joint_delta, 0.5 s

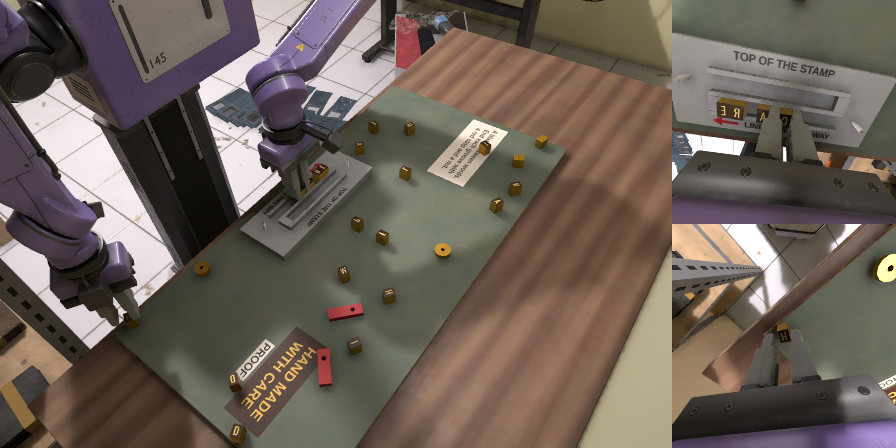R joints 156 14 -20 134 -8 -22 24, 337 -364 54, -1 0 -100, 49 87 -1, 19. L joints 103 15 68 111 -62 -80 -63, 374 -16 50, 1 0 -100, 3 -100 0, 13. Torso joints 712. Camera 871 -423 687, -46 46 -76, 76 64 -8

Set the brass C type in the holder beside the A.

L501517495509503502489493
